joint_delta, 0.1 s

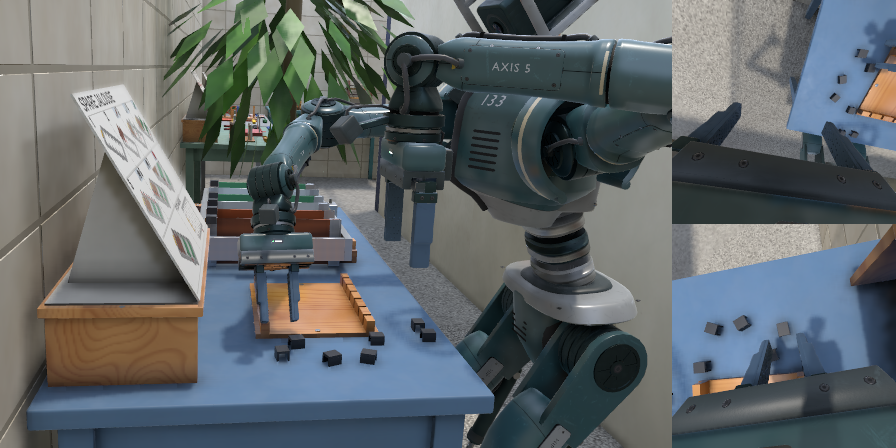R joints 87 0 -105 71 -71 48 -33, 466 158 58, -5 50 -86, 100 9 -1, 34. L joints -13 105 25 122 108 -92 37, 338 362 224, 0 1 -100, 0 -100 -1, 110. Torso joints 361. Base. Camera 550 1095 417, -17 -96 -22, -99 16 5

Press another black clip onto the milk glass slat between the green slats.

R496495499494499499499500
